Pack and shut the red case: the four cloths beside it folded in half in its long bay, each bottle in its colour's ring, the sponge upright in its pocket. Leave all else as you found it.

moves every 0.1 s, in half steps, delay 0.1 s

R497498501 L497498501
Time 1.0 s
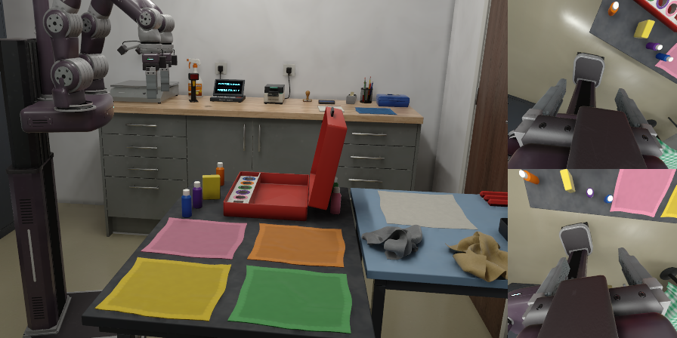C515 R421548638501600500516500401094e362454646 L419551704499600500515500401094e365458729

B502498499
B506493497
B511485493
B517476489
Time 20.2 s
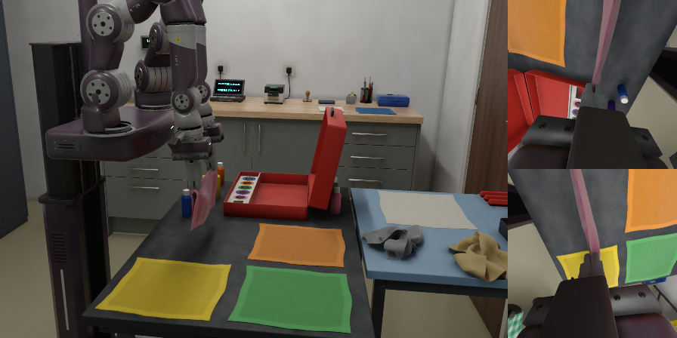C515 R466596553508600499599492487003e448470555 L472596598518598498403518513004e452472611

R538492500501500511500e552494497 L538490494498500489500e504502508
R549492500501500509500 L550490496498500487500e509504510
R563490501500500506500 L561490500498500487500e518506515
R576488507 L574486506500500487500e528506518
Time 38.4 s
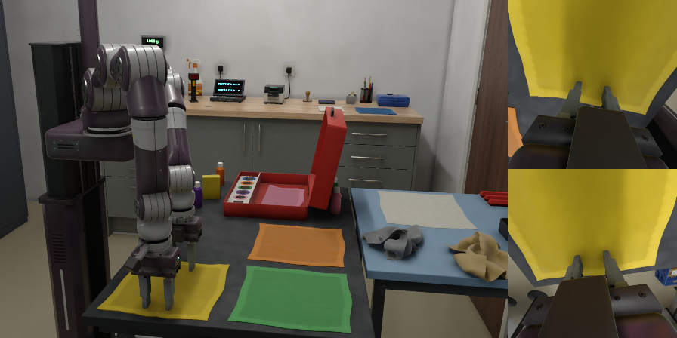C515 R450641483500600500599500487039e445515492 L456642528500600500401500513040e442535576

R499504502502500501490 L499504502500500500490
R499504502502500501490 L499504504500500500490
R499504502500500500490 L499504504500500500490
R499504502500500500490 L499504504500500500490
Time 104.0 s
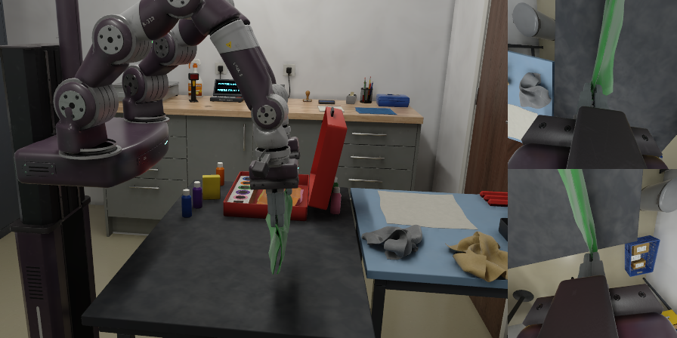C515 R514592484510599498599490487004e467479495 L520593532517598488402518512009e473483565

hold
hold
hold
hold
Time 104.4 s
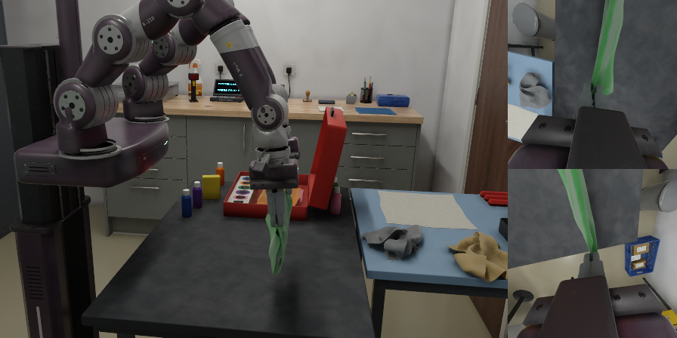C515 R514592484510599498599490487004e467479495 L520593532517598488402518512009e473483565

hold
B499503500
B496511500
B492521500
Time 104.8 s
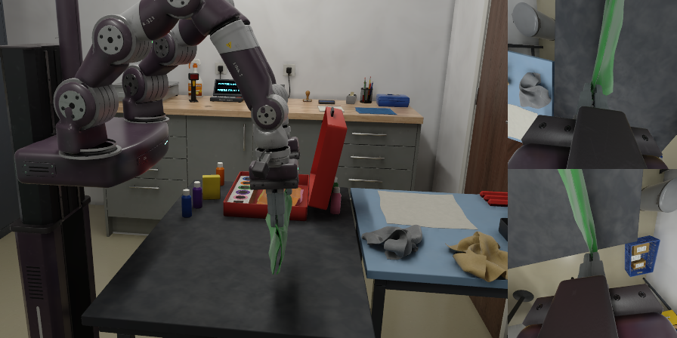C515 R514592484510599498599490487004e467479495 L520593532517598488402518512009e473483566

B488530500
B485538500
B483546501
B480552501
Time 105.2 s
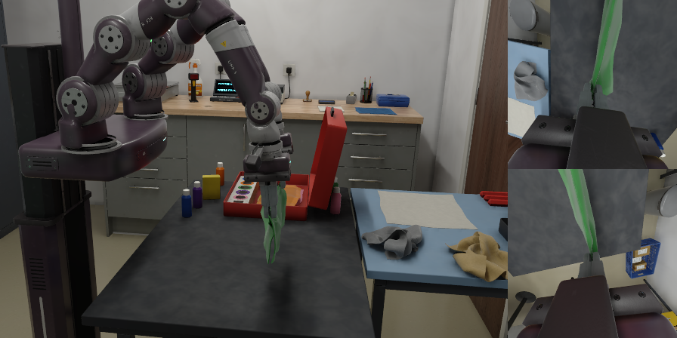C515 R510592498510599498599490487004e464479507 L516593546517598488402518512009e470483578

B478558501
B476562500
B475565500
L497498503 B474567500
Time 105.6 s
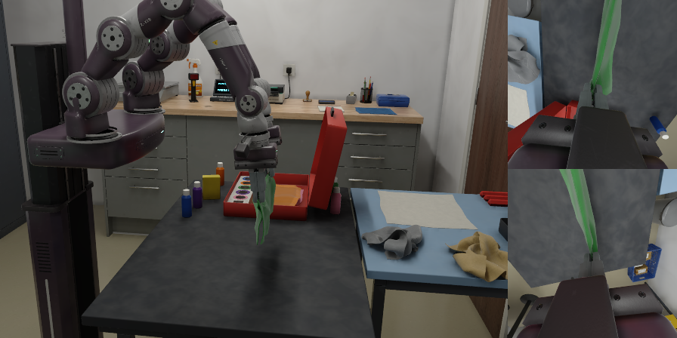C515 R503592527510599498599490487004e456479538 L509593575517598488402518512009e462483609

B474567501
B475566501
B476563501
B478560500
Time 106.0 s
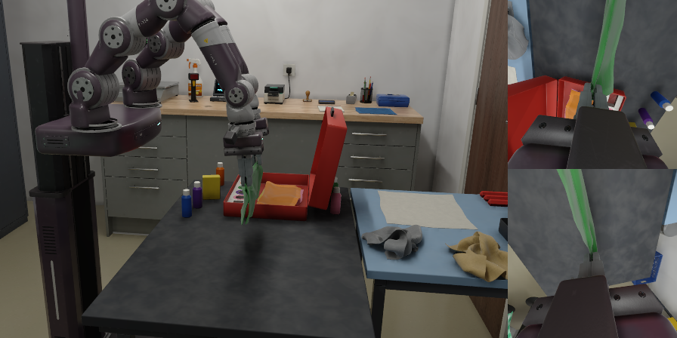C515 R497592553510599497599490488004e451479560 L503593601517598488402518512009e457483631

B479554500
B482548500
B484540501
B488532501
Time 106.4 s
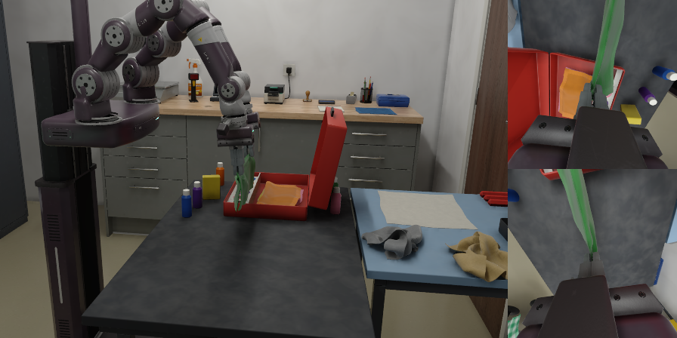C515 R491592576510599497599490488004e445480584 L497593624517598488402518512009e451483655

B491524500
R499500496 B495515500
hold
hold
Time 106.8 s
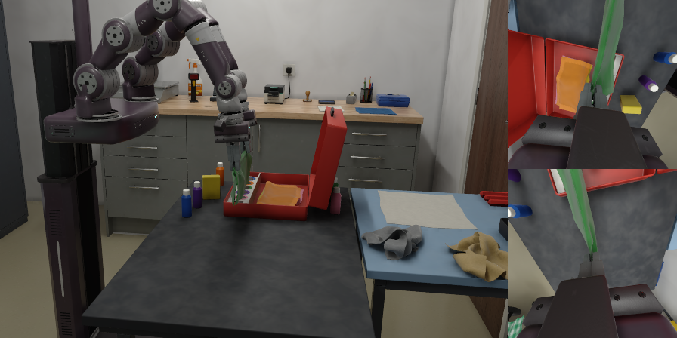C515 R489592586510599497599490488004e442480596 L495593633517598488402518512009e448483666

hold
hold
hold
hold
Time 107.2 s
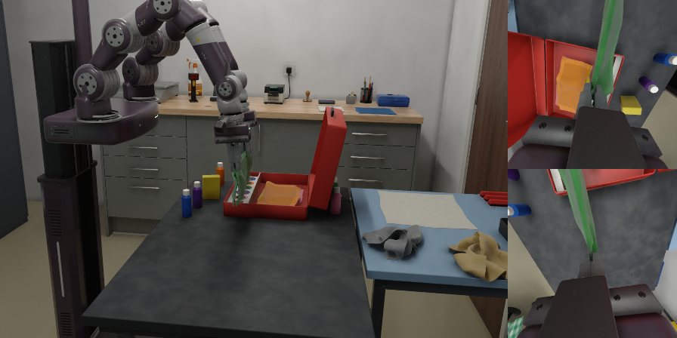C515 R489592584510599498599490488004e442479595 L495593632517598488402518512009e448483666

hold
hold
hold
hold
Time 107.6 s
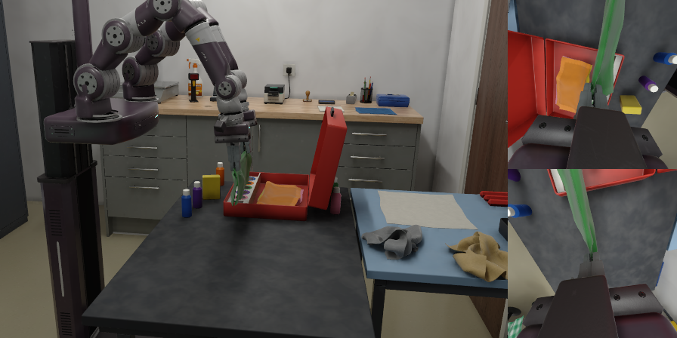C515 R489592585510599498599490488004e442479595 L495593632517598488402518512009e448483666

hold
hold
hold
hold
hold
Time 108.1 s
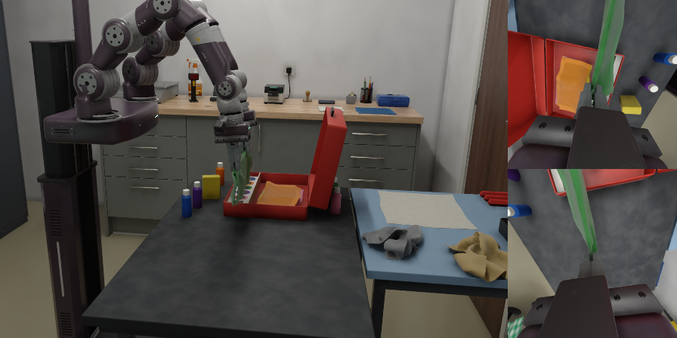C515 R489592585510599498599490488004e442479595 L495593632517598488402518512009e448483666

hold
hold
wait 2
R502498507 L502498507
R506496515499500497500 L506496515499500497500
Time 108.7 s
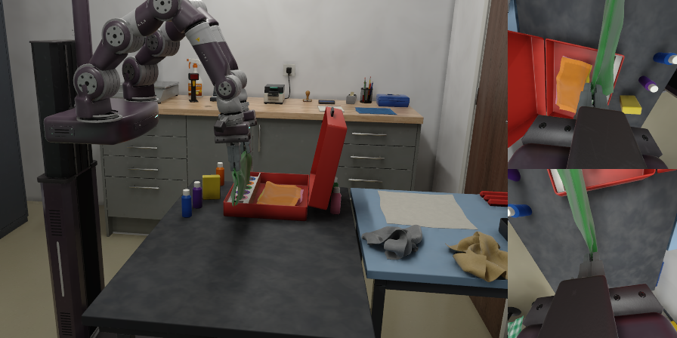C515 R489592585510599498599490488004e442479595 L495593632517598488402518512009e448483666

R512496525500500494500 L512496527
R517496536499500491500 L519496538499500496500
R527494550499500489500 L527494550498500493500
R535494559500500487500 L534494560499500491500
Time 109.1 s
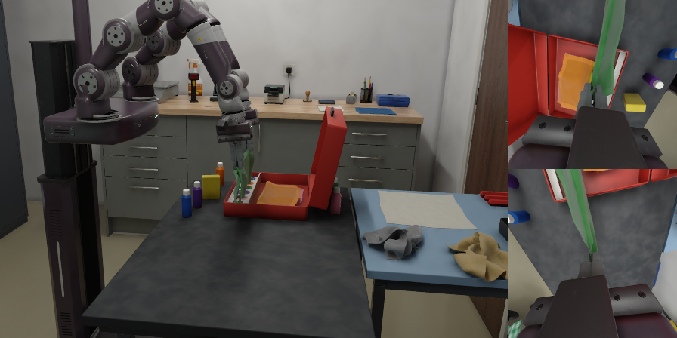C515 R492592590514599497598486488004e443479600 L498592638519597487403521512009e450482670

R542496563499500485500 L541496567499498491500
R546496564499500485500 L547496567501498490500
R548496563499500485500 L550496564503498486500
R551496560499500485500 L549496561501498484500
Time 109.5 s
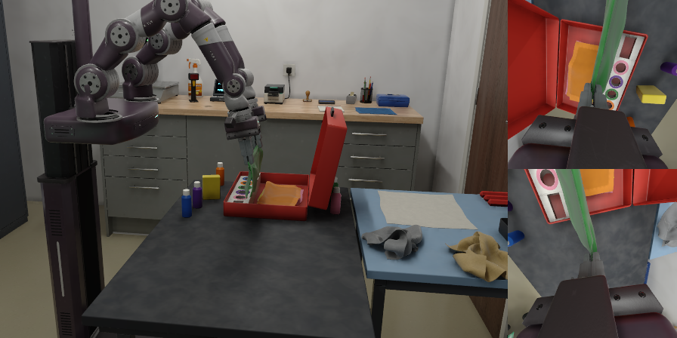C515 R502591603523597497596477488004e445481607 L507592651526596487404527511008e453482678

R553498556499500485500 L549496559502498482500
R551500554499500485500 L550496557503498480500
R555502550498500482500 L553500554501498479500
R555504549497500484500 L556504551499498478500
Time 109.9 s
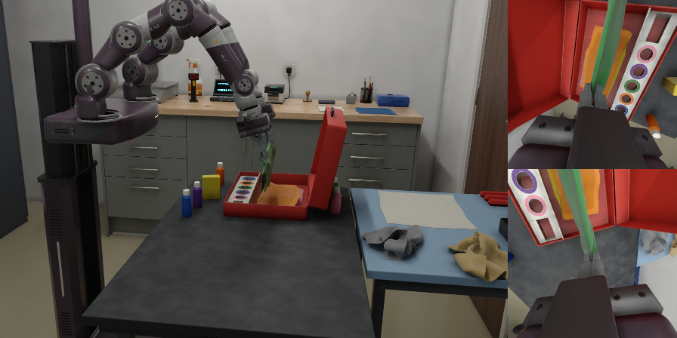C515 R513591615533594496594467488004e448485614 L518592662538592488409539510006e457483683

R558510545497500484500 L559510550501498477500
R562516542499500485500 L559516550501500477500
R560522540499500485500 L560520546503498480500
R558522535499500485500 L558522541502498482490
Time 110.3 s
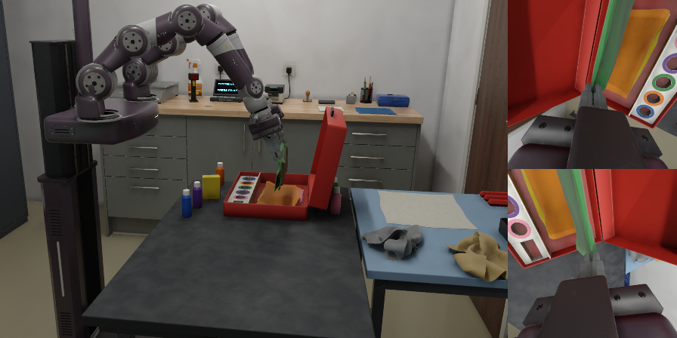C515 R523593623541591495590459488004e452491618 L529594671550586488415551510006e461487687

R550520528498500487500 L550520532501498484500
R540516518499500491500 L538516524502498488500
R526510511498500493500 L526510515501498490500
R515506505 L516504508
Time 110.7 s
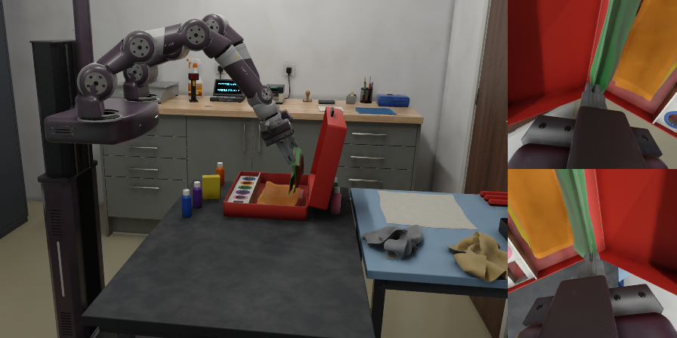C515 R535598630548588494587452489004e456502623 L541599678559580490421560510004e467496691

L505502504
hold
hold
hold
